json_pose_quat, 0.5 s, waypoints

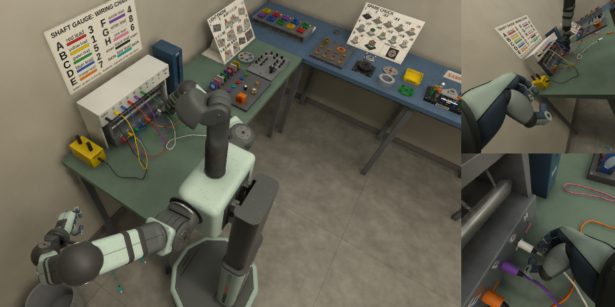R 630 -424 889, 61 34 -72, -5 -89 -46, 14, tips 14 21 91, 14 58 91, 5 37 63, -8 34 56. L 394 301 1102, 5 -41 -91, -67 66 -34, 14, tips 14 -21 90, 14 -58 91, 6 -37 62, -8 -34 55. Base. Camera -202 490 2106, 24 -57 -79, -87 -49 8
{"right": {"position": [0.630, -0.424, 0.889], "rotation": [0.218, -0.922, 0.098, -0.305], "gripper": 0.014, "thumb": [0.014, 0.021, 0.091], "index": [0.014, 0.058, 0.091], "middle": [0.005, 0.037, 0.063], "ring": [-0.008, 0.034, 0.056]}, "left": {"position": [0.394, 0.301, 1.102], "rotation": [0.055, 0.354, -0.911, 0.206], "gripper": 0.014, "thumb": [0.014, -0.021, 0.090], "index": [0.014, -0.058, 0.091], "middle": [0.006, -0.037, 0.062], "ring": [-0.008, -0.034, 0.055]}, "base": [0.000, 0.000, 0.000]}

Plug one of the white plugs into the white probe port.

{"right": {"gripper": 0.004, "thumb": [0.014, 0.026, 0.091], "index": [0.015, 0.048, 0.092], "middle": [0.005, 0.037, 0.062]}, "left": {"position": [0.393, 0.302, 1.102], "gripper": 0.013, "index": [0.014, -0.058, 0.092], "middle": [0.006, -0.036, 0.062]}}
